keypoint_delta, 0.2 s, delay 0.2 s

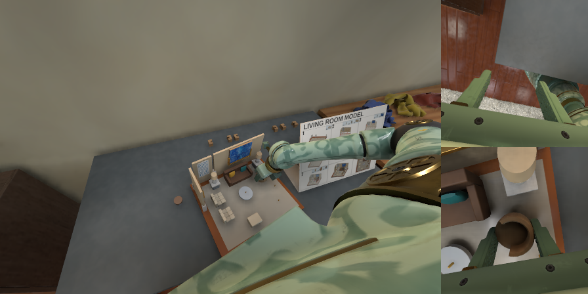R 185 608 364, -11 97 20, 89 0 46, 50. L -433 330 11, -1 100 0, 95 1 31, 70. Base. Head -30 49. Camera 651, 0 75 66, 100 0 0

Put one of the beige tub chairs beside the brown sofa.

R500513501508501503491501494 L500500501 B500500500
